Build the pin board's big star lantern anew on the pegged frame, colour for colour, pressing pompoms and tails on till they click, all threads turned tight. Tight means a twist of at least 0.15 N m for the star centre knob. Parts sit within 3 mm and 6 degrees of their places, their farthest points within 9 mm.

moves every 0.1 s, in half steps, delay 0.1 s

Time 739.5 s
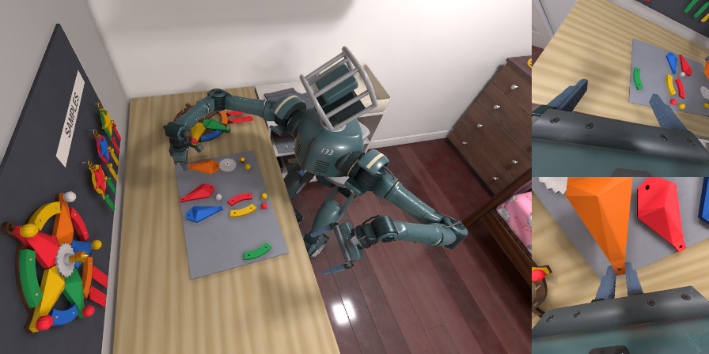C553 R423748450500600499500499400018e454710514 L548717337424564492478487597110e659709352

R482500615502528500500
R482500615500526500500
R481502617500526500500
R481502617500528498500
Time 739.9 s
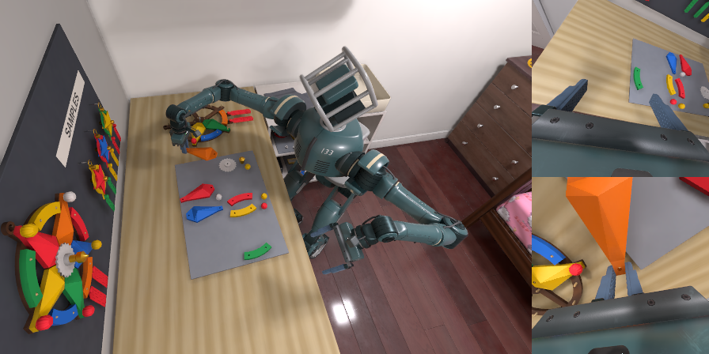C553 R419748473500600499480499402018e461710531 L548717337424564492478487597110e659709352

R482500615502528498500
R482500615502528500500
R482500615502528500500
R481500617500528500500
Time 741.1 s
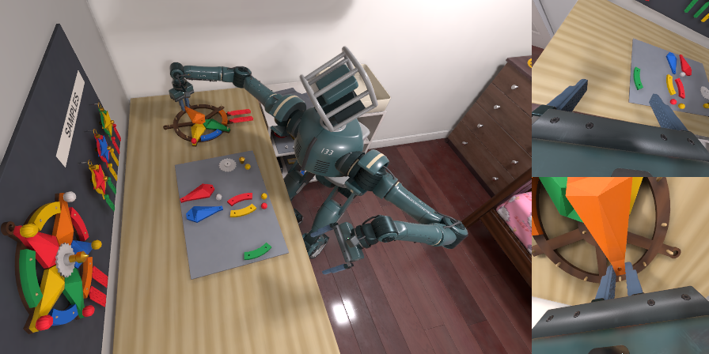C553 R407749545500600499428500430018e480707555 L548717337424564492478487597110e659709352

R482504611502526502500
R485516597502522502500
R489528577502518500500
R492534545502510500500
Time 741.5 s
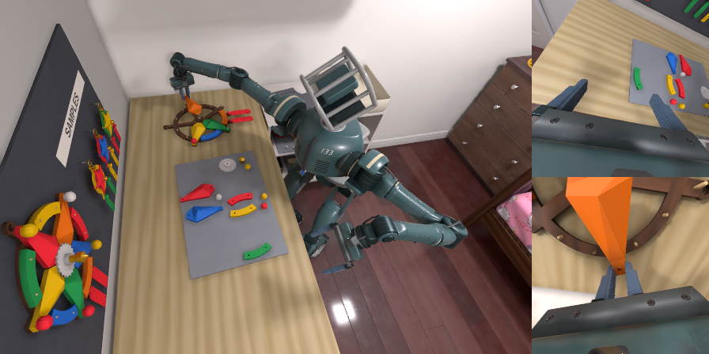C553 R403751567500600499417499444018e477708551 L548717337424564492478487597110e659709352

R496532518
R498520502
hold
hold
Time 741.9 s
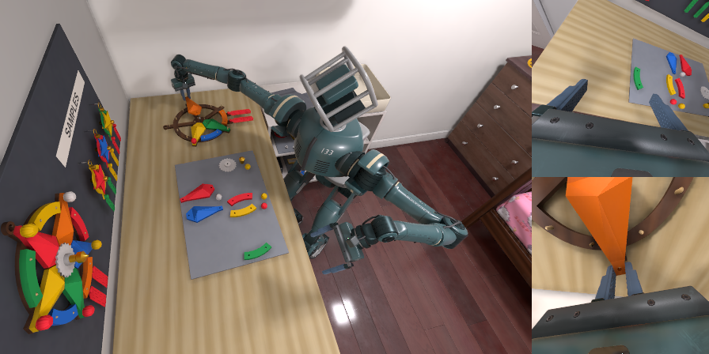C553 R402757571500600500416500447018e474708549 L548717337424564492478487597110e659709352

hold
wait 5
R500504498
R500506496
R500508496500498500500
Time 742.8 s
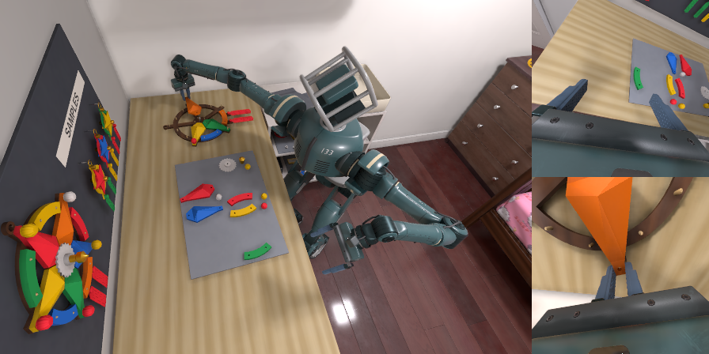C553 R402757570500600500416499446018e474708549 L548717337424564492478487597110e659709352

R500508498
R498508498
R498508498
R500510498
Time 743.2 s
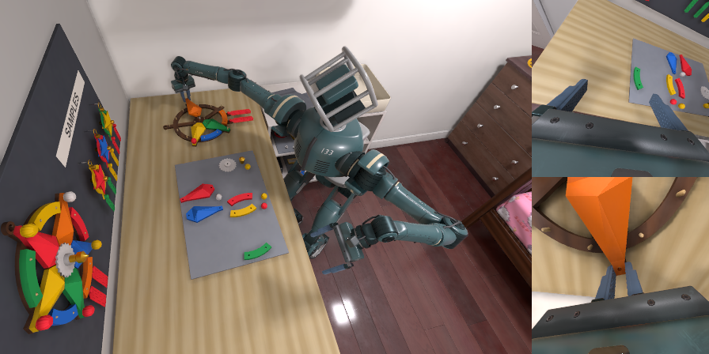C553 R402759570500600500416499446018e475708550 L548717337424564492478487597110e659709352

R502510500
R500510502
R500512502
R500516500
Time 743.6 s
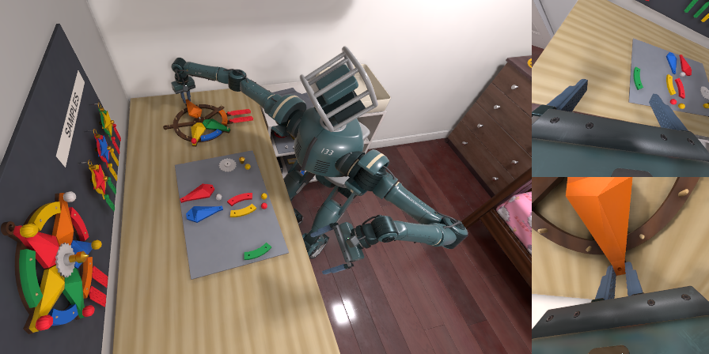C553 R402760570500600499416499446018e475709550 L548717337424564492478487597110e659709352

R500516500
R500516500
R500514502
R500516502
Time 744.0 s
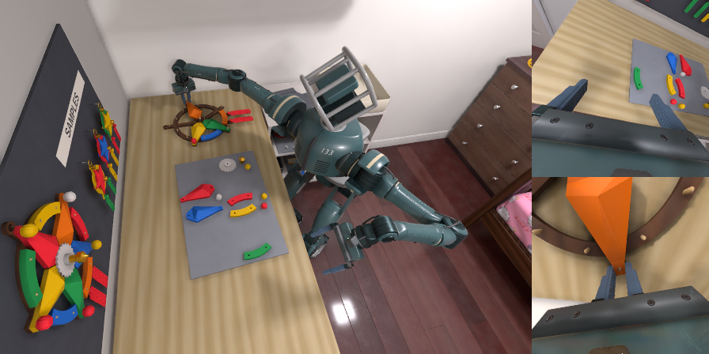C553 R402763570500600500416499446018e475709550 L548717337424564492478487597110e659709352

R500514502
hold
R500502500
hold
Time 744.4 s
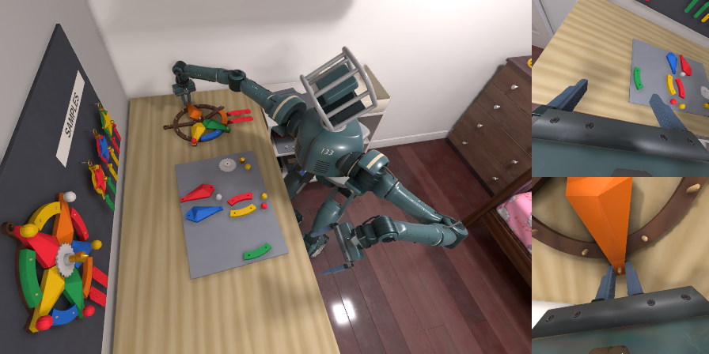C553 R402765570500600499416499446018e475709550 L548717337424564492478487597110e659709352

hold
hold
R500502500502500500516
hold
R500500500
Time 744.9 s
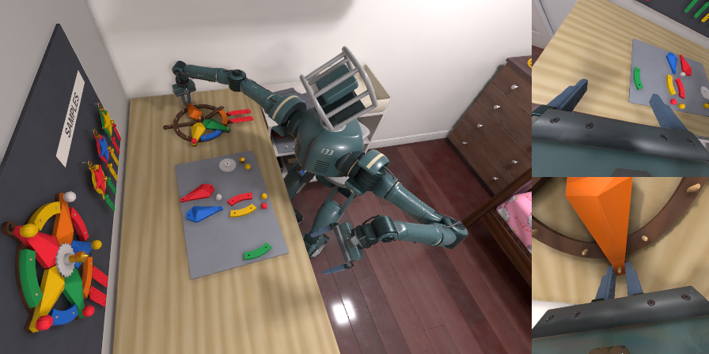C553 R402765570500600500416500446018e475709550 L548717337424564492478487597110e659709352

hold
hold
hold
hold
R498498500
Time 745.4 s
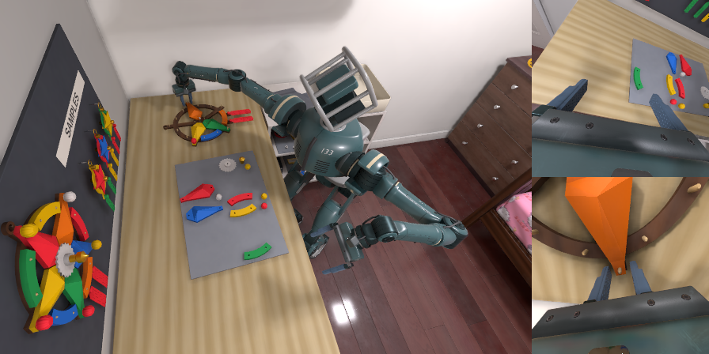C553 R402765570500600500416500446034e475709550 L548717337424564492478487597110e659709352

R500490500
R500482500
R500462498
R501440492498502500500
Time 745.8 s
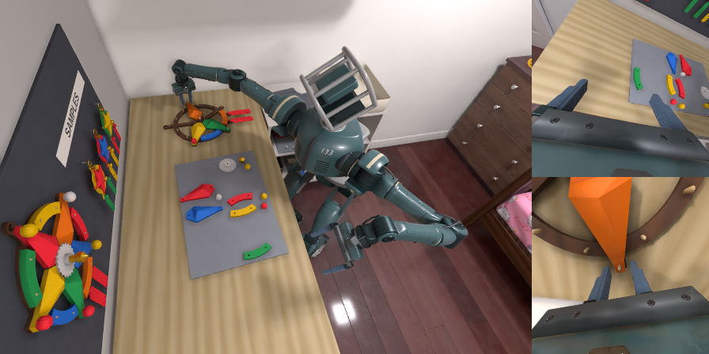C553 R402762570500600500416500446034e475709550 L548717337424564492478487597110e659709352

R501434468498510500500
R506452430500520500500
R509474400500528500500
R514492387500534498500
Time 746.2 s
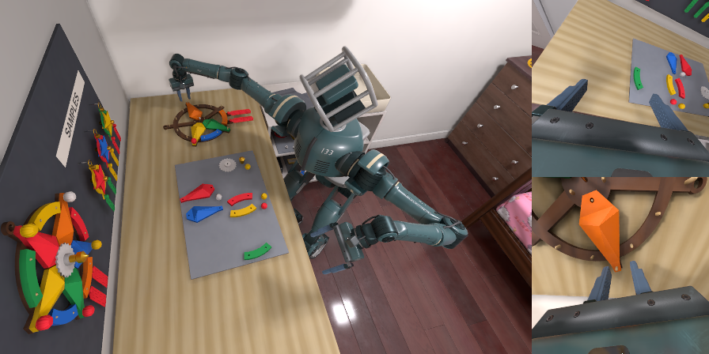C553 R403750560499600500411499454034e477707551 L548717337424564492478487597110e659709352

R513500383498536498500
R513504379498536500500
R513502381498536500500
R513502381498536500500
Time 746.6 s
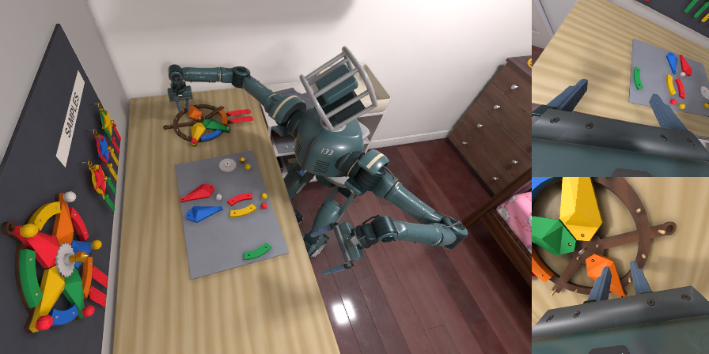C553 R406750536499600500403500477034e479707553 L548717337424564492478487597110e659709352

R513502381498536500500
R513502381500536500500
R513500381500536500500
R513500381498536500500
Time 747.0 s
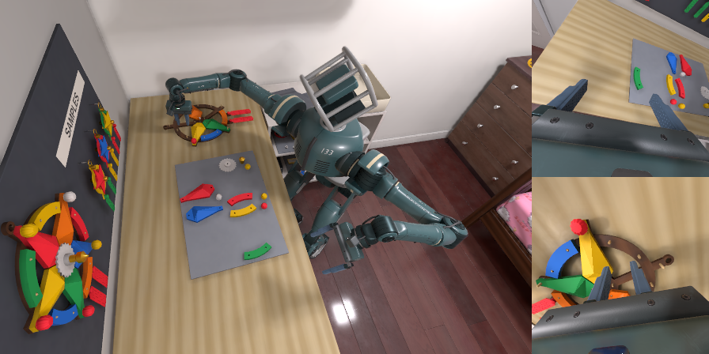C553 R409750512499600501400499503034e475708550 L548717337424564492478487597110e659709352

R513500383498536500500
R513500383500536500500e459510448
R513502383500536500500e457508442
R513502383500536500500e458504436
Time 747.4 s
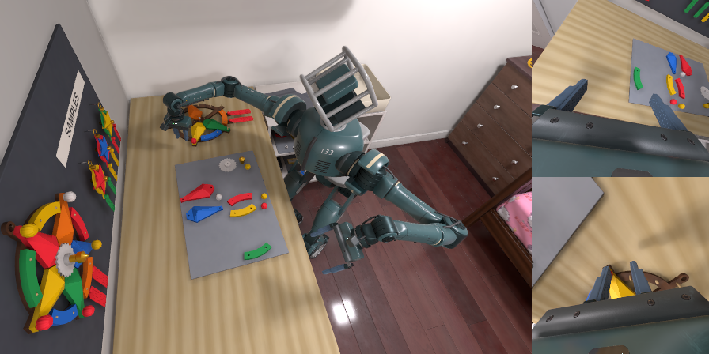C553 R412749488500600500404499528034e467711540 L548717337424564492478487597110e659709352

R513500383500536500500e460510428
R513498383500536500500e461510420
R513502383498534500500e464510414
R513502383498534500500e470508413
